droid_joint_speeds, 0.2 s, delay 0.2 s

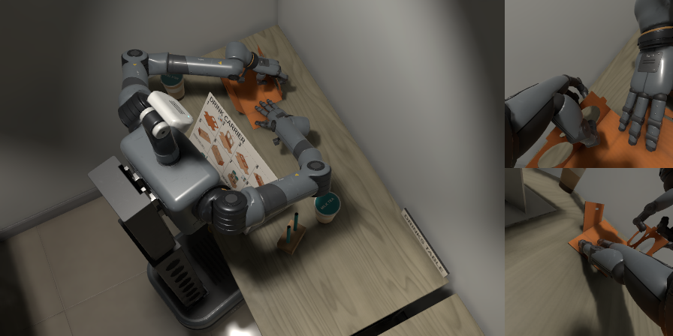R joints 71 27 -98 82 103 -18 -30, 515 106 -26, -1 13 -99, 13 98 13, 47, tips 70 88 86, 34 146 93, 6 157 97, -22 148 93. L joints 28 64 -43 108 57 -39 10, 601 207 93, 12 -8 -99, -80 58 -14, 26, tips 17 -18 108, 27 -76 109, 6 -44 75, -13 -40 66. Torso joints 699. Base. Camera -148 -685 1792, 24 35 -90, 77 -64 -4

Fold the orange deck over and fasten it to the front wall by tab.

[-0.01, 0.00, 0.01, -0.01, 0.01, -0.01, -0.01, 0.47, 0.006, -0.002, 0.004, 0.000, 0.000, 0.000, 0.000, 0.000, 0.000, 0.000, 0.000, 0.000, -0.42, 0.13, 0.13, 0.22, -0.30, 0.30, 0.13, 0.74, 0.000, 0.000, 0.000, 0.000, 0.000, 0.000, 0.000, 0.000, 0.000, 0.000, 0.000, 0.000, 0.000, 0.000, 0.000, 0.00]
